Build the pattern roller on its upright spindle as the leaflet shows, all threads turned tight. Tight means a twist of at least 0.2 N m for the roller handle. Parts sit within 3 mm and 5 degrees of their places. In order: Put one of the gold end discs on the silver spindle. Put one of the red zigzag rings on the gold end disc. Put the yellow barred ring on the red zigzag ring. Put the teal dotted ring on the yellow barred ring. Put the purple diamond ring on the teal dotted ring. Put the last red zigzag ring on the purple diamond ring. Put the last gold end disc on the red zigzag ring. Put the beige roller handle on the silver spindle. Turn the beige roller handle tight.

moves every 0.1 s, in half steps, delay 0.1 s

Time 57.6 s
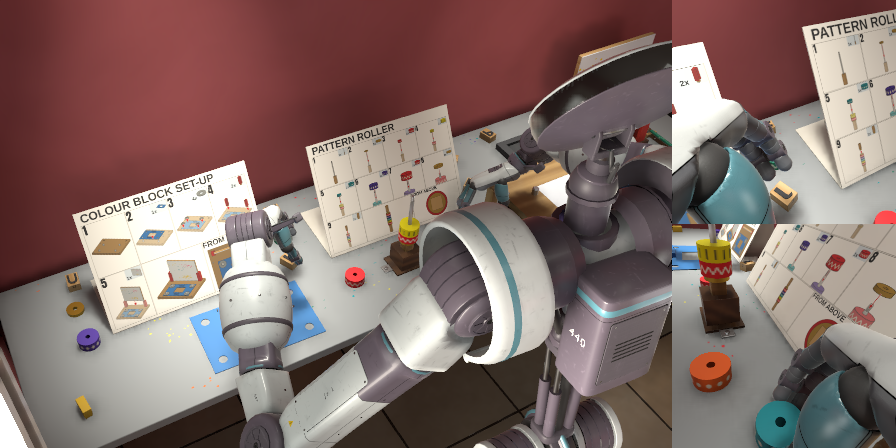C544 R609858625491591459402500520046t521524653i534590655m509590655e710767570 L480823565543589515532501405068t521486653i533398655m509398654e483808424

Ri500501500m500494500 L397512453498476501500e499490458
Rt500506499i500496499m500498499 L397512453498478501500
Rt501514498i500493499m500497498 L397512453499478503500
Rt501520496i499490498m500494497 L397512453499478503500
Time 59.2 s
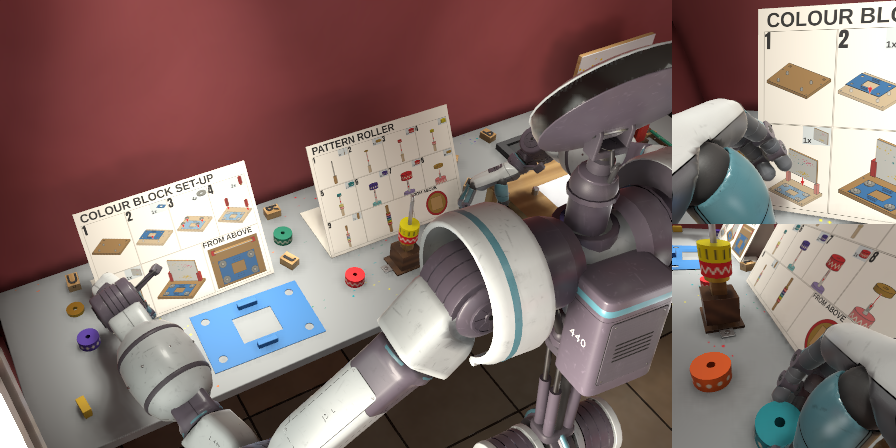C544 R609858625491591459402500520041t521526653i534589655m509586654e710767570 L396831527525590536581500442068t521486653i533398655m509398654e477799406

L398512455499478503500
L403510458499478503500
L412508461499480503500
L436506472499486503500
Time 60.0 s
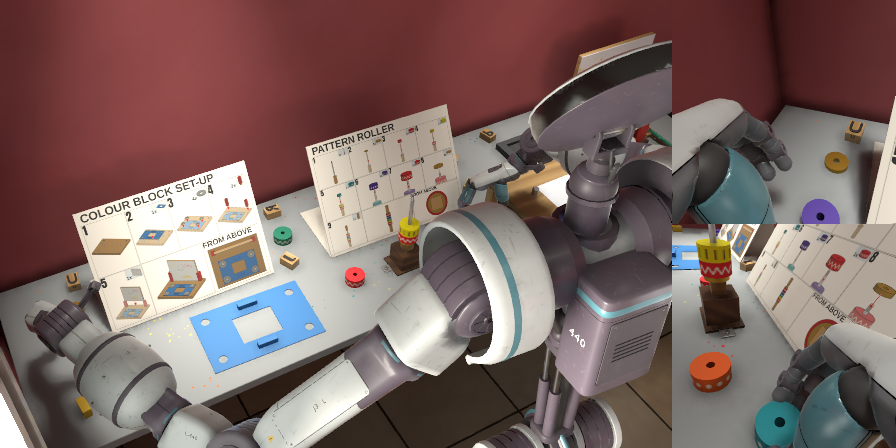C544 R609858625491591459402500520041t521526653i534589655m509586654e710767570 L362835512515590540593501463068t521486653i533398655m509398654e470794412

hold
R500484500
R499464498
R495438497t503518497
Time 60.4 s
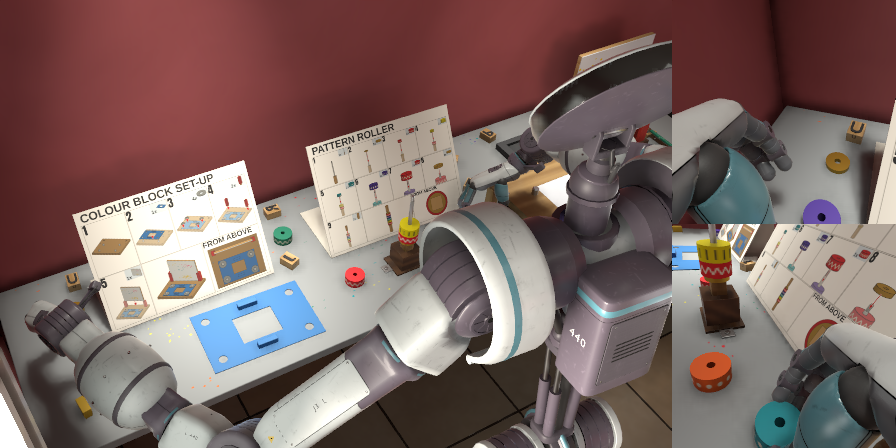C544 R609857625491591459402500520041t521526653i534589655m509586654e710767570 L362835512515591540593501464068t521486653i533398655m509398654e470794412

R489424491500502500500 L500500500
R471414480500508500500e528458504
R450414468500512500500e525458505
R430416457498516501500e518462505
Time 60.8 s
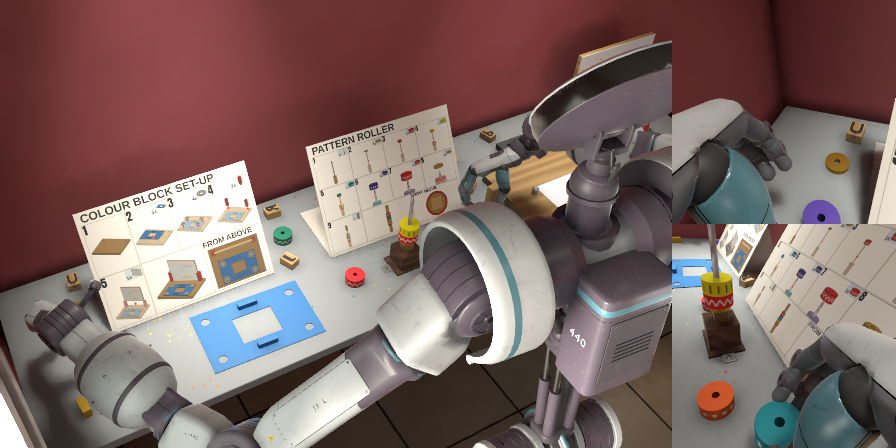C544 R607843623490591459403500523041t522526653i534589655m509586654e716760571 L362835512514591540593501464068t521486653i533398655m509398654e470794412

R419416450498518501500
R415418445498520501500
R413418446500522500500
R413418446501522502500
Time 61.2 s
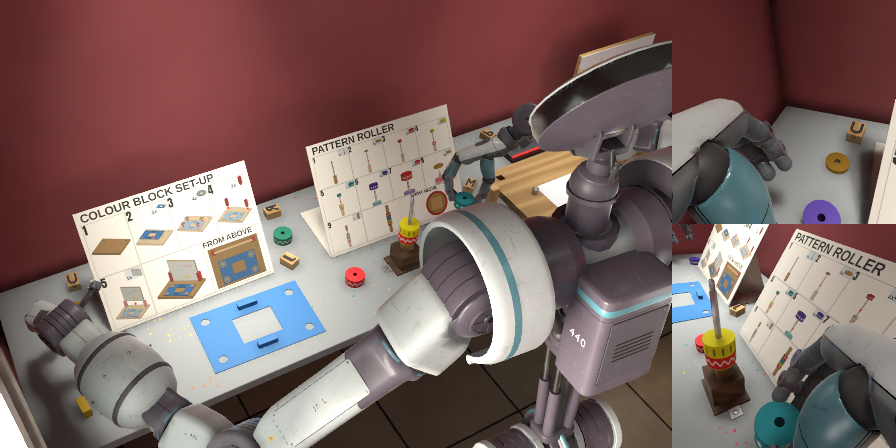C544 R591826614486591461406500535041t522526653i534589655m509586654e718753572 L362835512515591540593501464068t521486653i533398655m509398654e470794412

R413416446499520503500
R413418446498520501500
R413420446498520501500e465480530
R418426448501520502500
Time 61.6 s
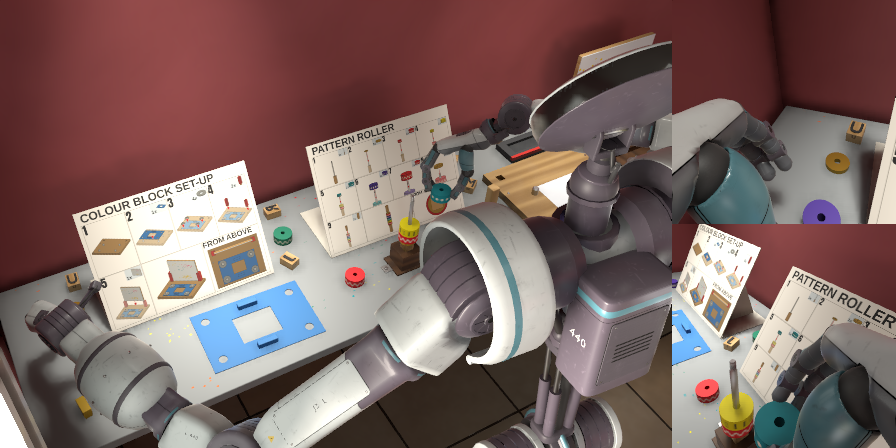C544 R573809603480591463412500548041t522526653i534589655m509586654e715749576 L362835512514591540593501464068t521486653i533398655m509398654e470794412

R429438455501518502500
R450470468500512500500
R471496482498506501500
R490508495
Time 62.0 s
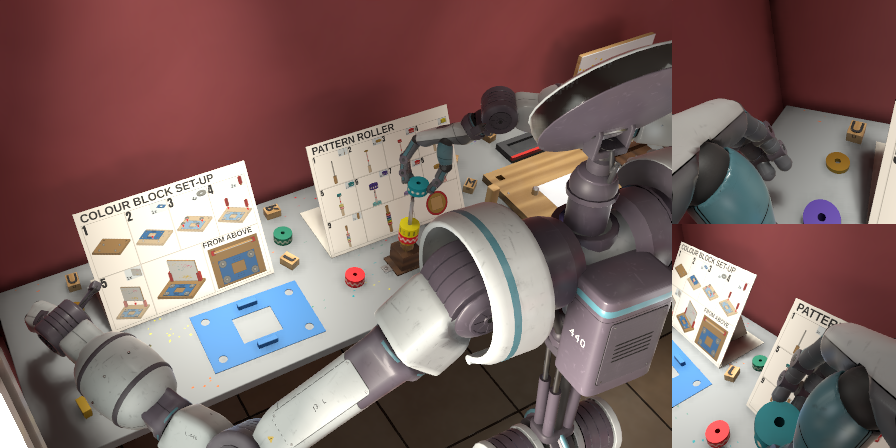C544 R558797593475591466419500559041t522526653i534589655m509586654e707747581 L362835512515591540593501464068t521486653i533398655m509398654e470794412

R497504499
hold
hold
hold
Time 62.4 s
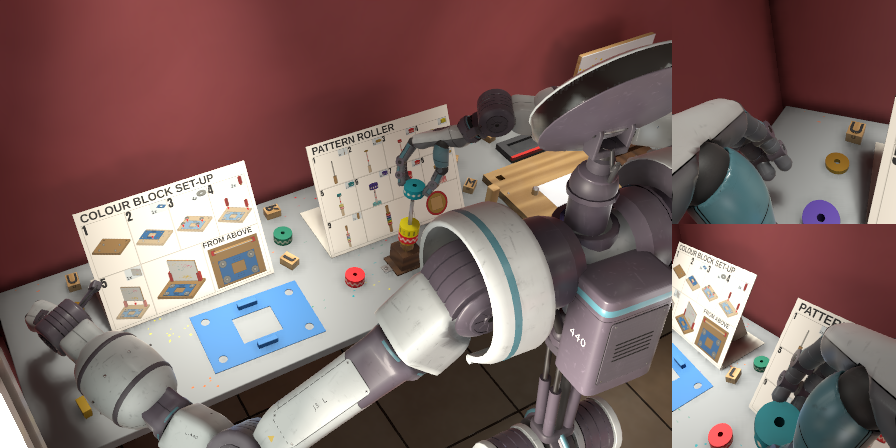C544 R556798593475590466420500559041t522526653i534589655m509586654e706749581 L362835512514591540593501464068t521486653i533398655m509398654e470794412

hold
R501502502
R501506502
R502508499
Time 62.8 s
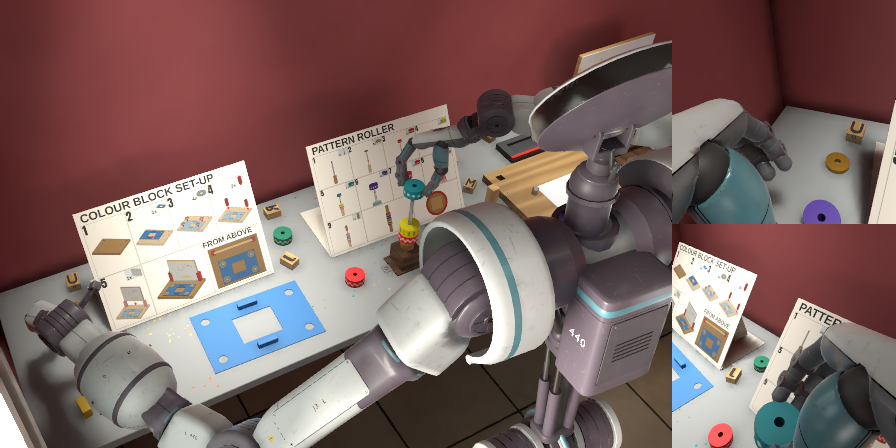C544 R556798593475590466420500559041t522526653i534589655m509586654e706749581 L362835512515591540593501464068t521486653i533398655m509398654e470794412

R500510500
R500510500
R500512500
R500512500
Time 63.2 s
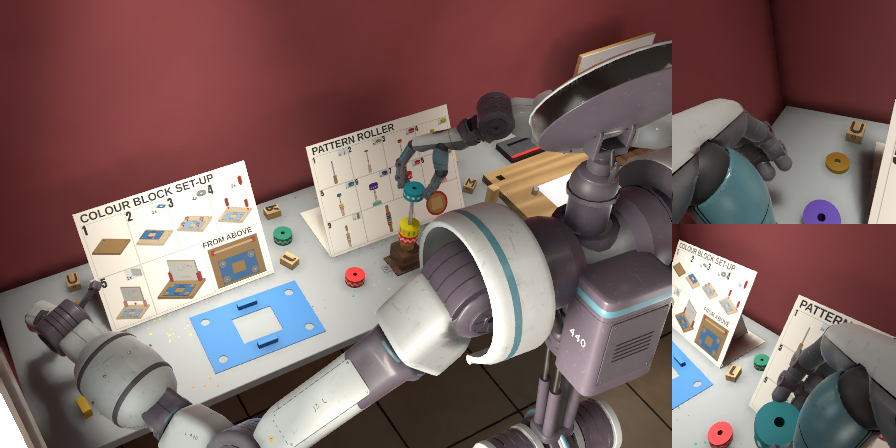C544 R556800593475590466420500559041t522526653i534589655m509586654e706750581 L362835512515591540593501464068t521486653i533398655m509398654e470794412

R500512500
R500510500502500499500
R500510500
R500510500
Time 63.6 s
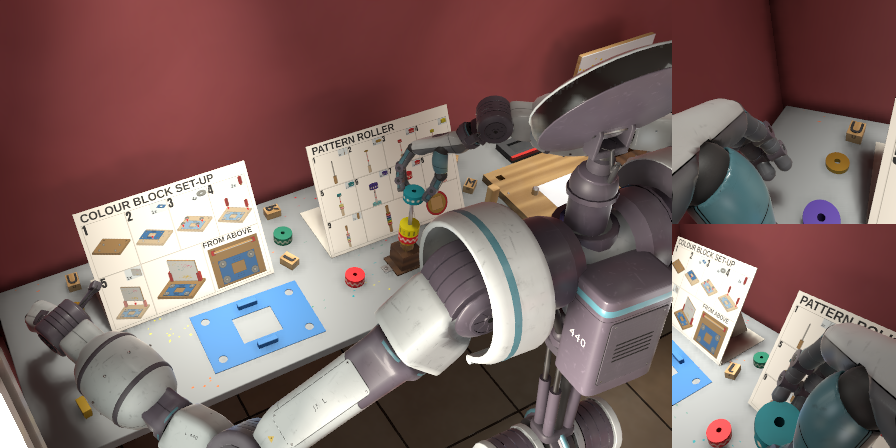C544 R556802593475591466419500559041t522526653i534589655m509586654e706751581 L362835512515591540593501464068t521486653i533398655m509398654e470794412

R500510500
R500506500
R500504500
hold
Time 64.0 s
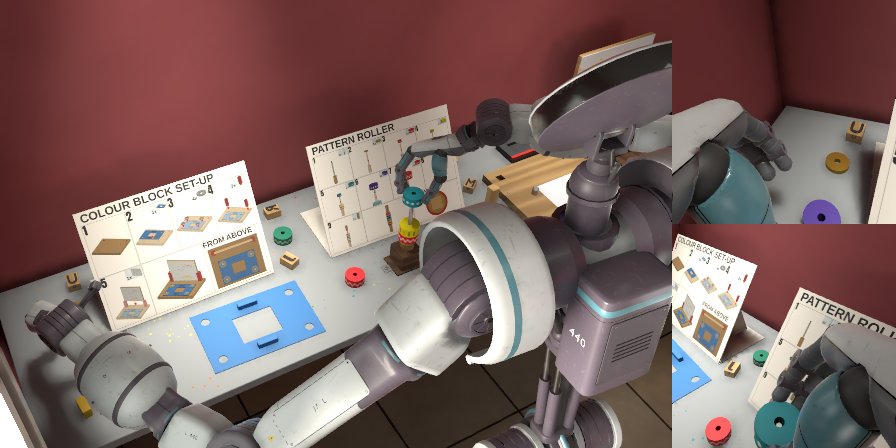C544 R556804593475591467420500559041t522526653i534589655m509586654e705751581 L362835512515591540593501464068t521486653i533398655m509398654e470794412

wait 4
R500498500
hold
hold
hold
R500512500
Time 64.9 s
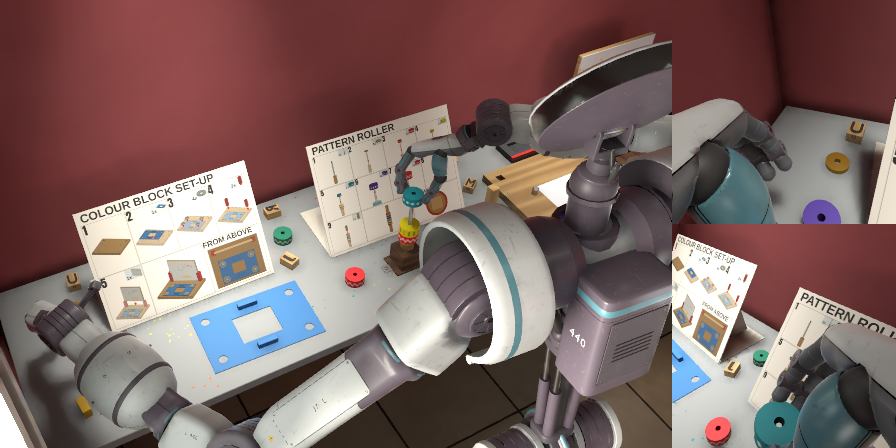C544 R556804593475591467420500559041t522526653i534589655m509586654e705752581 L362835512515591540593501464068t521486653i533398655m509398654e470794412

R500526500
R500550500e497516497
R500564500e496522495
R500568500e496526493
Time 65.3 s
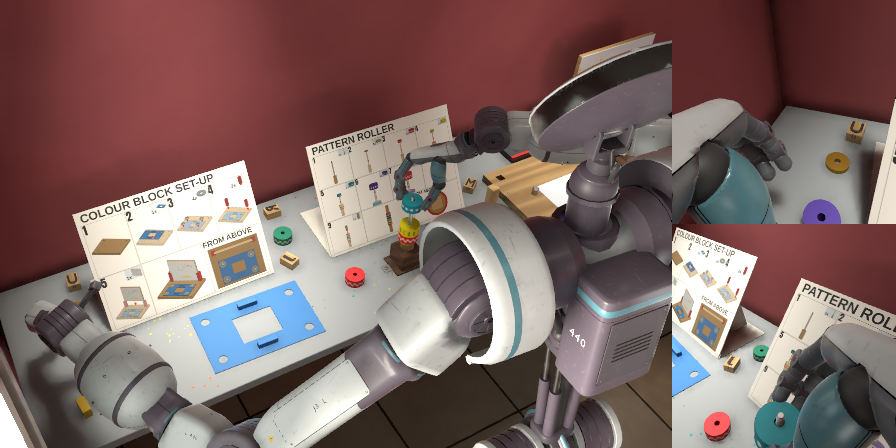C544 R556811593475591466419500559041t522526653i534589655m509586654e705753580 L362835512515591540593501464068t521486653i533398655m509398654e470794412

R500556500e495524491
R500542500e496516493
R500528500500502500500t501514498i498492499m500495499
R500516500t500505500i499497500m500498500
